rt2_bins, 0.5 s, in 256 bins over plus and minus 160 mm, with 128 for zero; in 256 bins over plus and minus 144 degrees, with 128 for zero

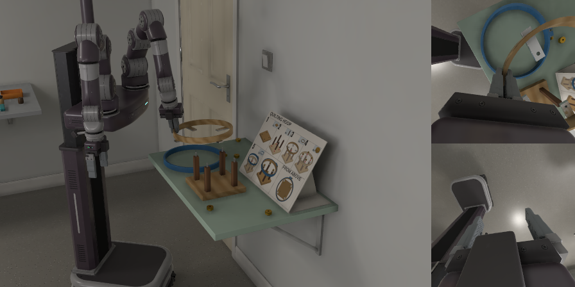R 117 -398 150, 0 0 -100, 0 -100 0, 94. L 302 1 179, 7 24 -97, 100 2 7, 9. Base. Camera 941 -2072 972, -20 91 -37, 98 21 -1

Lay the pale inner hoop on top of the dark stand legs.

0 128 128 128 128 128 128 0 169 114 160 129 128 110 255 128 128 128
